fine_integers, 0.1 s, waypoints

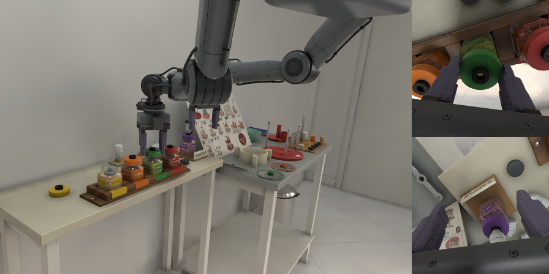R 574 -75 963, 0 0 -100, 0 100 0, 94. L 470 180 919, 0 0 -100, -8 -100 0, 53. Base. Camera -434 572 1220, 81 -53 -24, -53 -84 7
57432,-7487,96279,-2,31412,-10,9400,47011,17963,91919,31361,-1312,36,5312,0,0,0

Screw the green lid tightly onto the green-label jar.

57420,-7501,96355,-2,31414,-9,9400,46937,17960,91805,30664,-6699,21,4327,11,9,-13
